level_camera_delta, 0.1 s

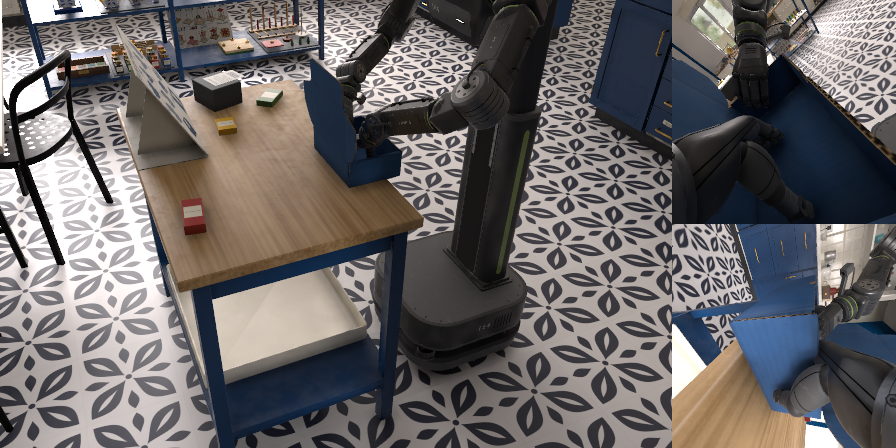R -7 844 1589, -56 77 -30, 37 -9 -93, 4, tips 11 31 102, 17 47 103, 3 49 104, -10 51 101, -24 52 92. L 69 858 1458, -4 100 1, 54 3 -84, 81, tips 12 8 103, 18 -89 104, 3 -90 105, -11 -90 102, -24 -88 86. Base. Camera 1651, 0 59 81, 100 0 0

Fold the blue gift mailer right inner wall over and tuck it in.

R500511499494494500496t507532481i500490495m501493497r500498499l501498499 L501507499500500499500t503498500i500500500m501498500r500500500l500500500 B500500500
